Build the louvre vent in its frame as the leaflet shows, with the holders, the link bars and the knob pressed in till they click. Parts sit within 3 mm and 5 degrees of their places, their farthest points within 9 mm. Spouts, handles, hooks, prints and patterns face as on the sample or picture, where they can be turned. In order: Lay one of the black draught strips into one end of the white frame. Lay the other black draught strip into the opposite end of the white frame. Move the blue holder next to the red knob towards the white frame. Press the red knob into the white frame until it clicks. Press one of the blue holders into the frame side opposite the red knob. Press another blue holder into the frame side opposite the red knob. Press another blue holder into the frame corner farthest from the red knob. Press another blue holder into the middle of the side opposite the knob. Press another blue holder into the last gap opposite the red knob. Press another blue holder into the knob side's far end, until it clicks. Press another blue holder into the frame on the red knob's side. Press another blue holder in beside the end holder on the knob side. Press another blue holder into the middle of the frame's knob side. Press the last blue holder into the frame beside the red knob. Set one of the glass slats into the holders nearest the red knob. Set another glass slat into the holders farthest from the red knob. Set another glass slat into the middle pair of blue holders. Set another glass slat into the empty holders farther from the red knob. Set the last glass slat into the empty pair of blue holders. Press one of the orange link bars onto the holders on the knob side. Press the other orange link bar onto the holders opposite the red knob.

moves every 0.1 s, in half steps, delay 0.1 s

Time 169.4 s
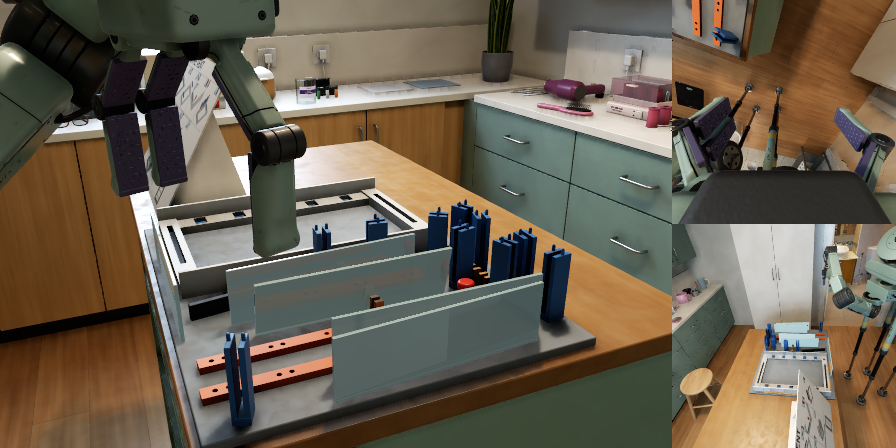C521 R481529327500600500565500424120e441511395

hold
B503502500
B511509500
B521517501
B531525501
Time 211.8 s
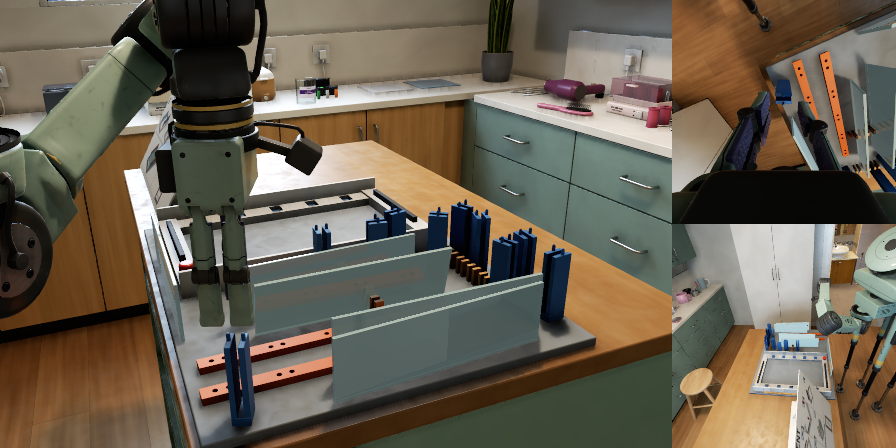C521 R475565370500600500503500600036e444516454

R500512500
hold
hold
hold
R500518503e513526505
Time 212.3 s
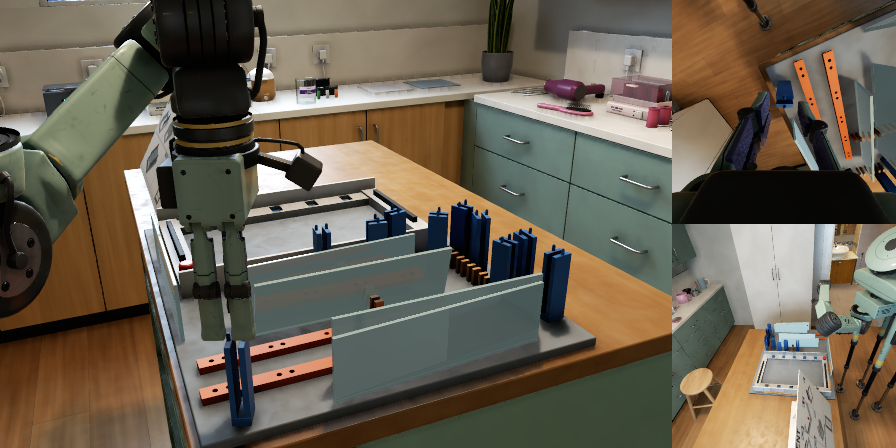C521 R475567370500600500503500600036e445517454

R500538503e529548509
R501552502e523542508
R500556500e511526505
R499546498e505516504
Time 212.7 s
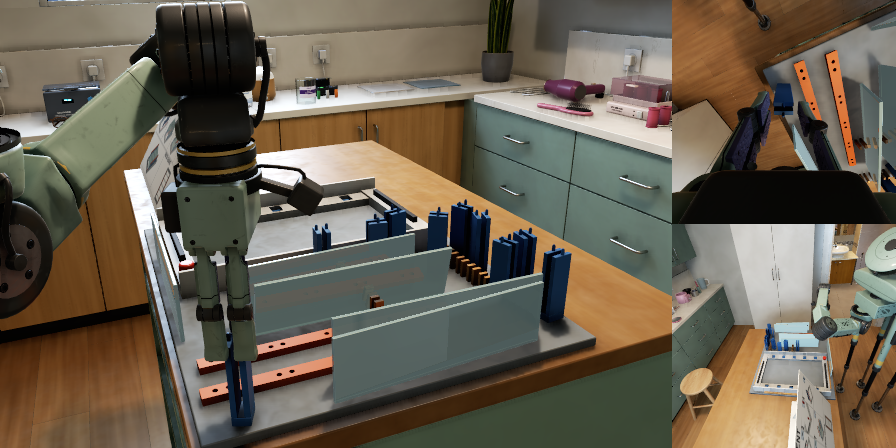C521 R475576370500600500503500600036e449525456

R500530500500500500464e504512502
R500514500
R500504500
hold
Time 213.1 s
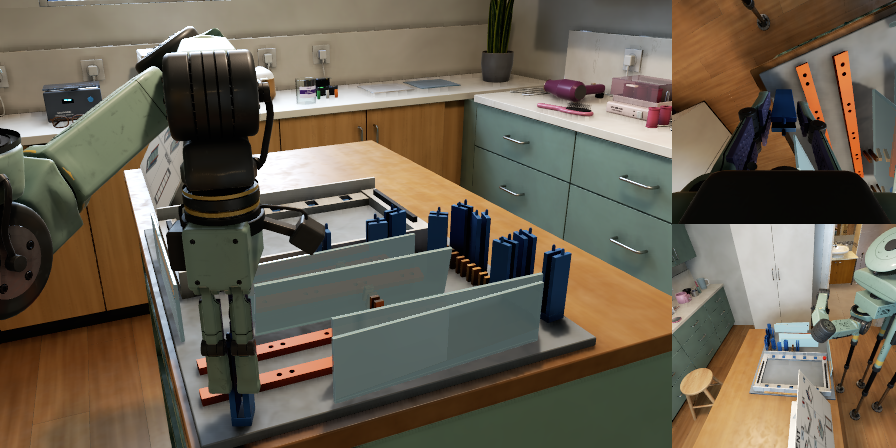C521 R475582370500600500503500600027e450527457

hold
hold
hold
hold
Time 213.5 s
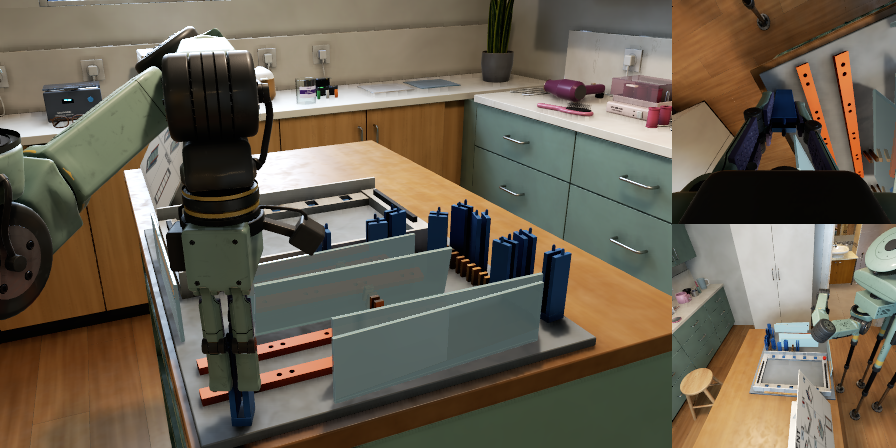C521 R475582370500600500503500600025e450527457

R500496500
R498480501
R498458504
R497434517500498500500
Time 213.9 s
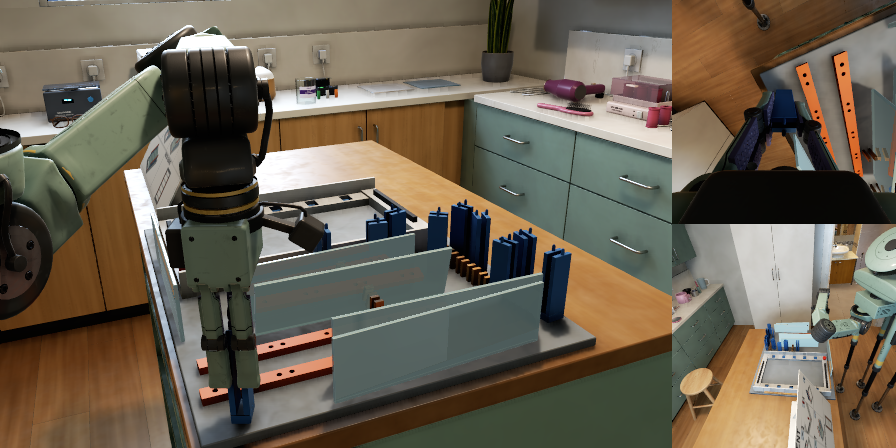C521 R475579370500600500503500600025e448525457

R491418533500496500500
R483422563500494500500e440506525
R474438589501492502500e416522537
R471462608501490502500e366510535
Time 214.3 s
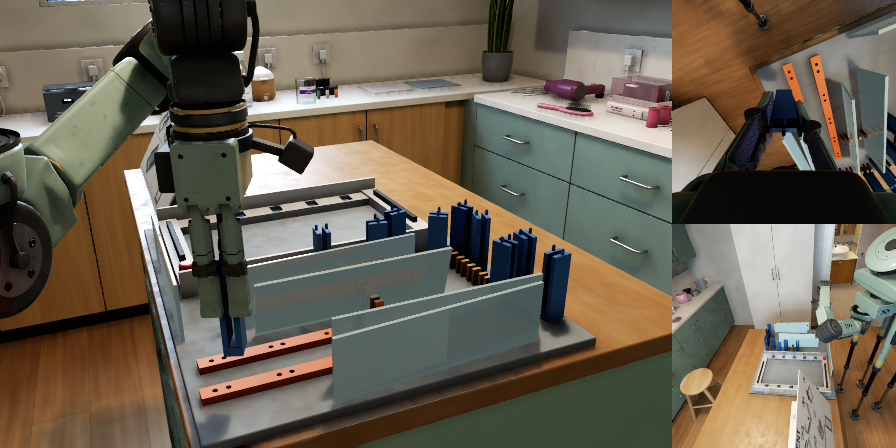C521 R473564378501600500500500600025e440525460

R466482619501490502500e323490519
R464492623501488502500e319492503
R465498625501488502500e329494483
R466502626503488500500e349496469
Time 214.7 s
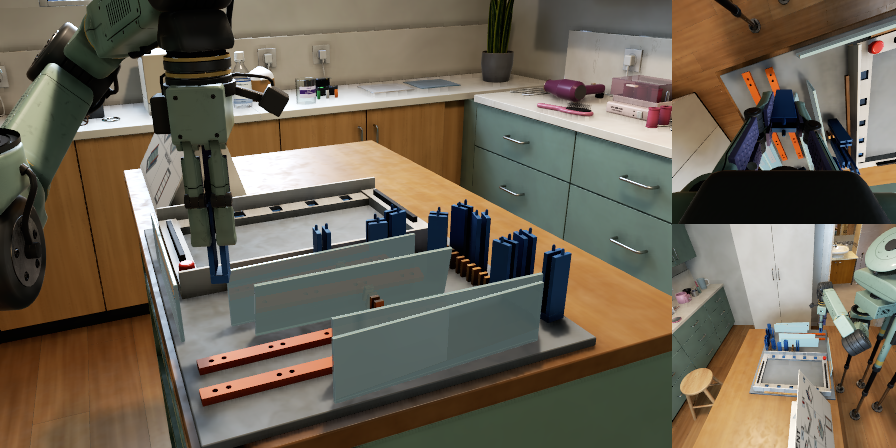C521 R465558406500600499491501600025e397526463

R465502625503488500500e368496461
R465500627502490499500e387494454
R466500626503490500500e407490455
R465500627503488500500e432496462
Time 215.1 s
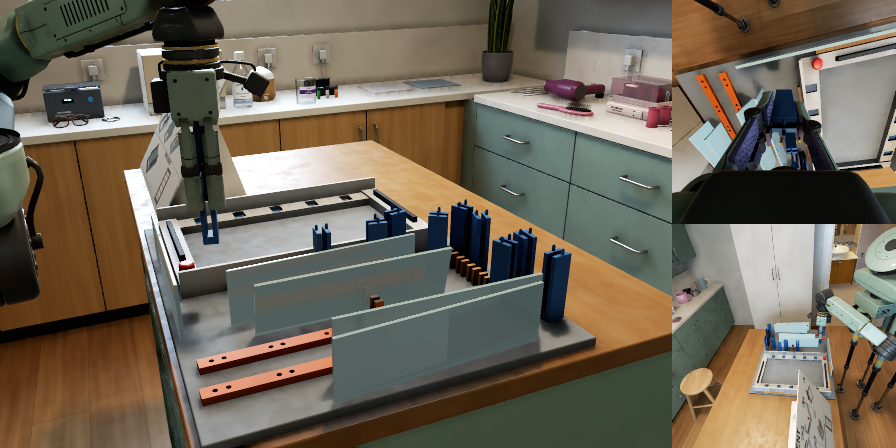C521 R458558430500600499484501599025e377526457

R465502625503488500500e450492467
R465502625503488500500e462488470
R465502625503490500500e480498485
R465504627503490500500
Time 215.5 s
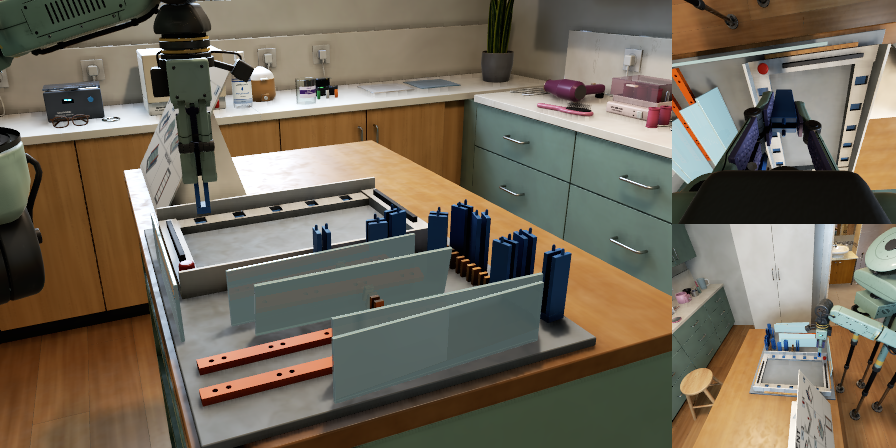C521 R450558460500600499475501597025e364524449

R465506627503488500500
R470514617503488500500e504500502
R471524606503490500500e504490499
R479538578503494500500e502502503
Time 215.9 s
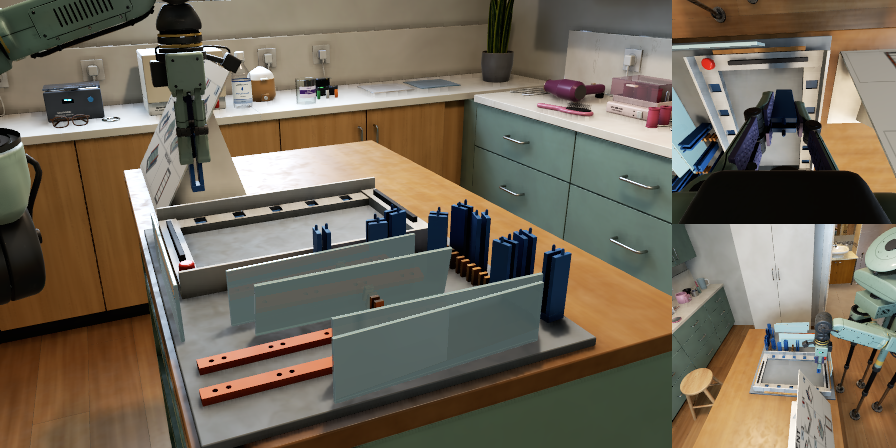C521 R443560486500600499467501594025e365525450

R486546554503496500500
R494544526
R499534508
R500520500
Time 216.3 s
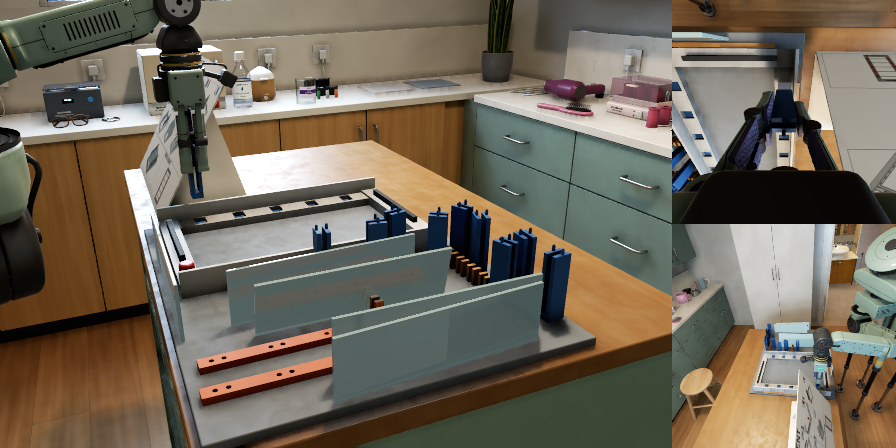C521 R440569496500600500464500593025e364529451

hold
hold
hold
R502508499
R502518499
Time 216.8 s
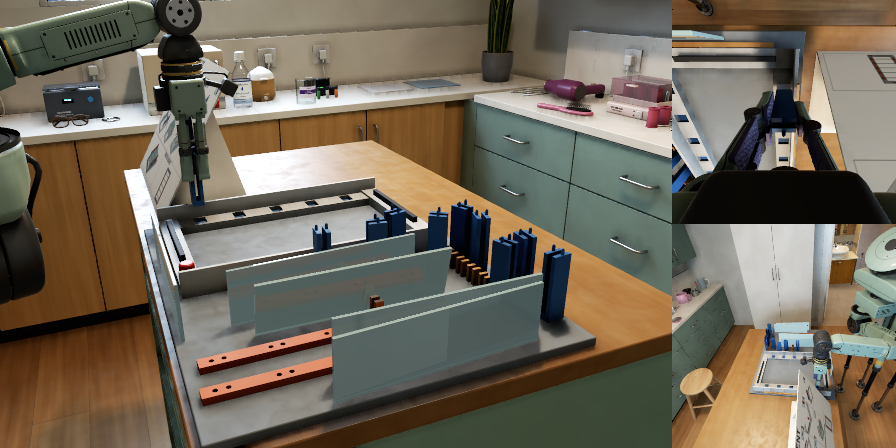C521 R440571496500600500464500593025e364529451

R502524499499498498500
R502524499
R500522500500500500500
R500520500
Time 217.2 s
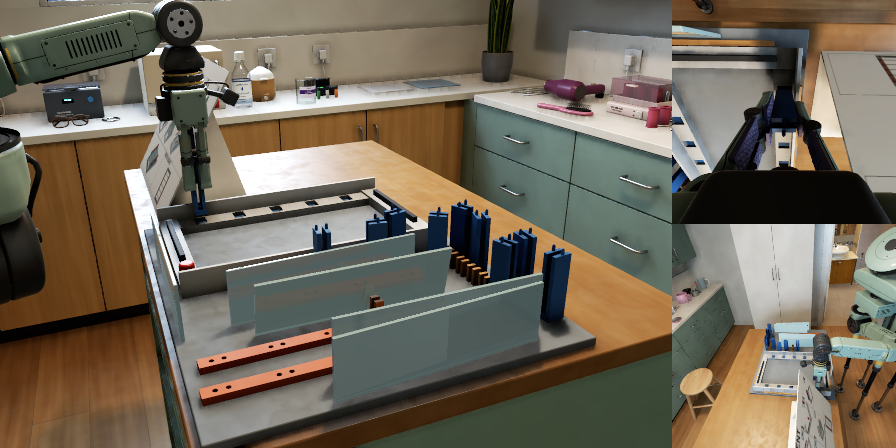C521 R440576496501600500464501593025e363532452

R500516500
R500514500
R500514500
R500518500
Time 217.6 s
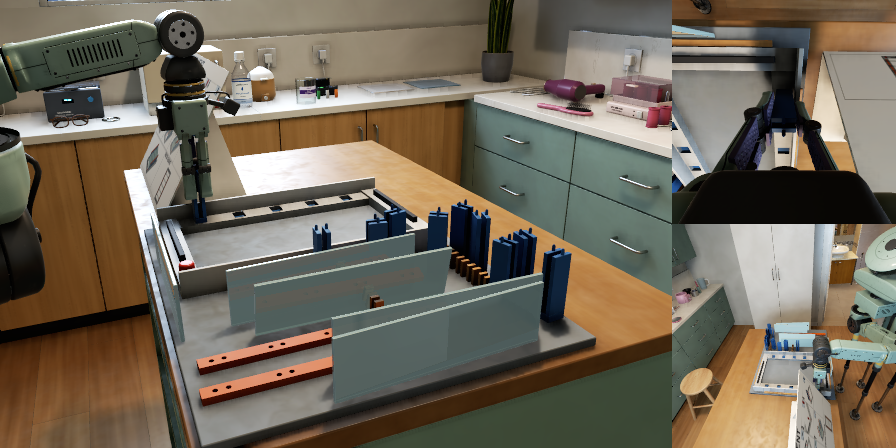C521 R440579496500600500464500593025e363533452

R500524500
R500528500
R501532502
R501536502
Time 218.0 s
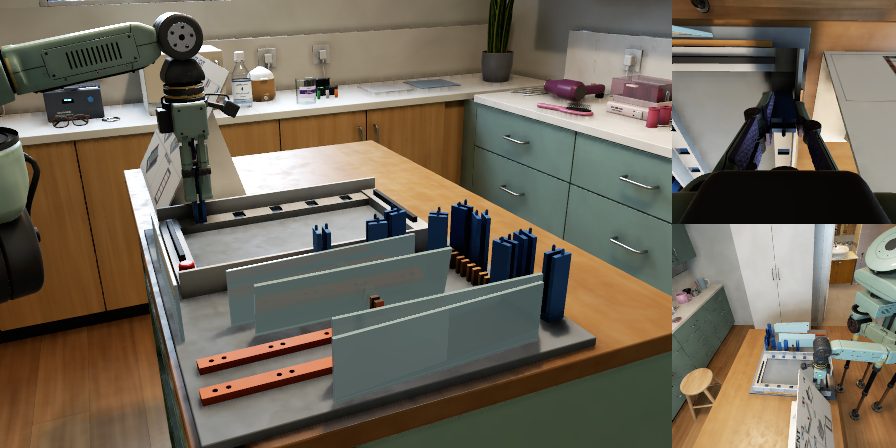C521 R440579496501600501464499593025e362534452

hold
hold
R502520499
R502512499
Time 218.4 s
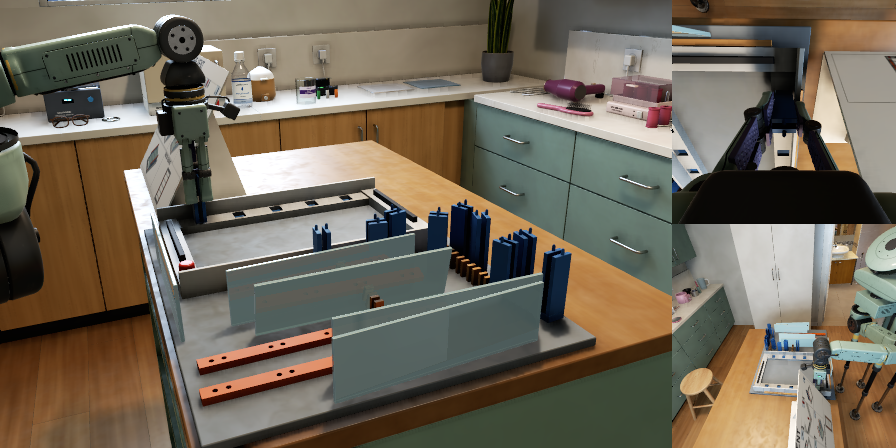C521 R440580496500600501464499593025e362534452

R502506499
R500502500
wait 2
R502502499497500500510
hold
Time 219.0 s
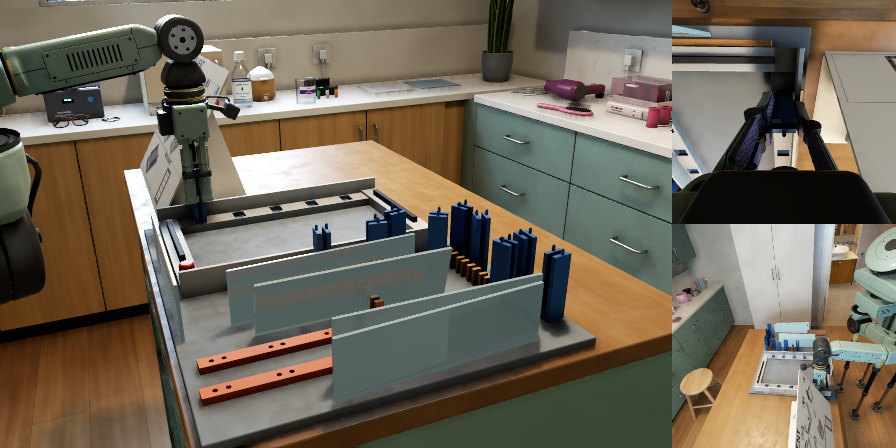C521 R440580496500600501464500593025e362534452

hold
hold
R500488500
R500470500
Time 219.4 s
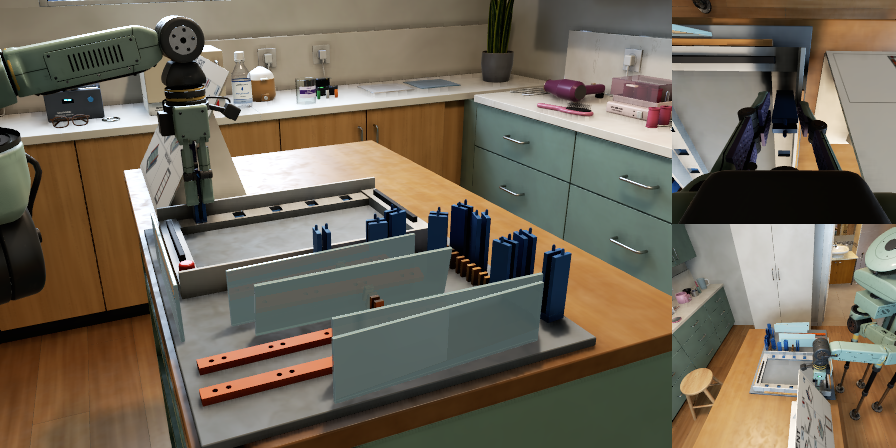C521 R440580496501600499464501593035e363534452

R500450500
R502434499
R517428493500504500494
R539432480500508500500
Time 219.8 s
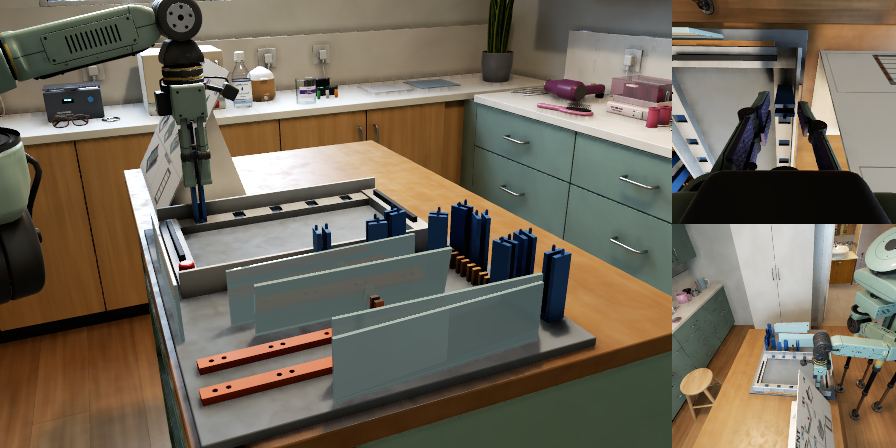C521 R441568495501600499464501593035e365527451

R566446466501512502500
R590462454501518502500
R607476447500522500500
R610490445500522500500
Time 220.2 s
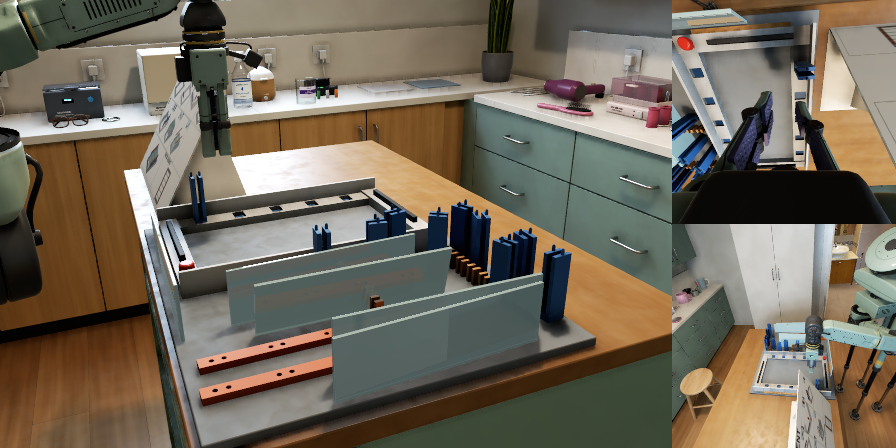C521 R457557487500600500475500597029e379521456

R612498443500522500500
R613500442499522498500
R613500442499522498500
R612502443500522500500
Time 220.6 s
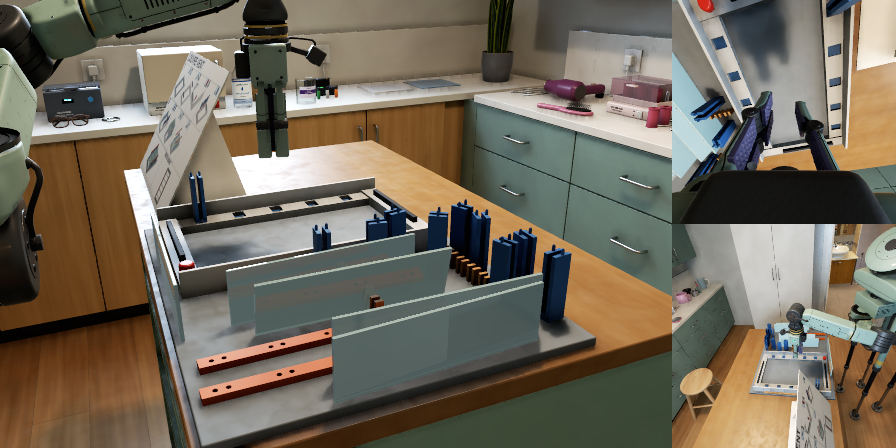C521 R482557475500600500492500600029e399518461

R612500443502522499500
R613500442500522497500
R610502445499522498500
R612504443499522498500
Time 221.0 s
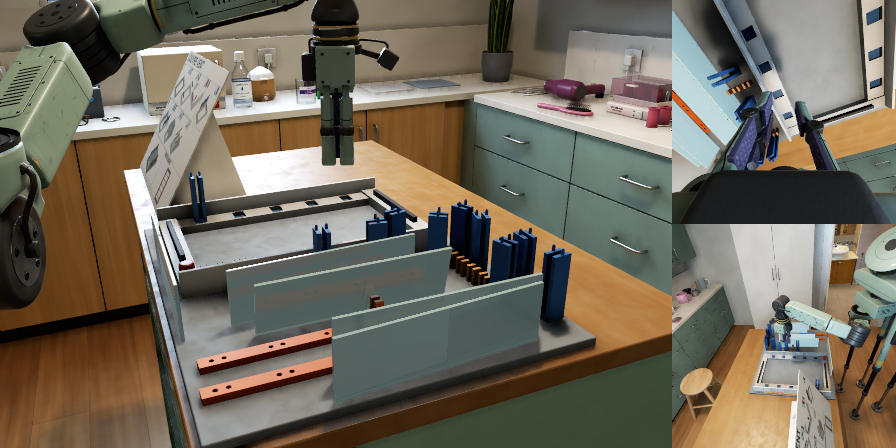C521 R507557462500600500509500600029e422517461

R605508448502520499500
R596514452502518499500
R578524462500514497500
R555534474500510497500
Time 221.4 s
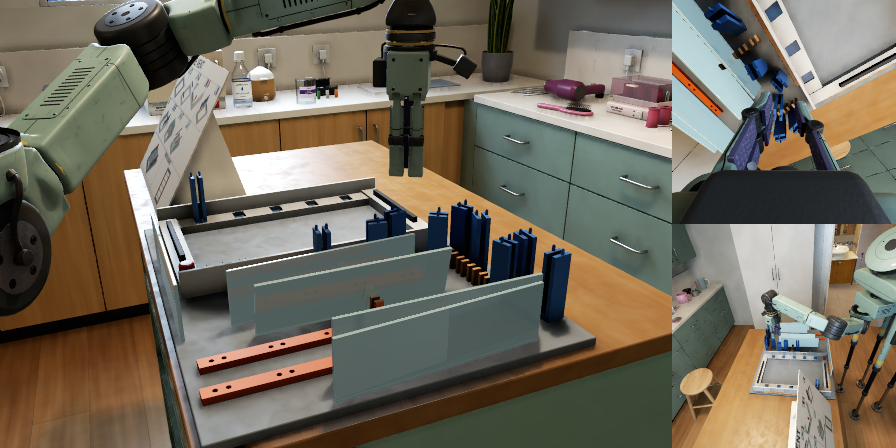C521 R527558452499600500522500598029e439518457

R530538487500506497500
R512534496
R501524502
R498510501500500500500
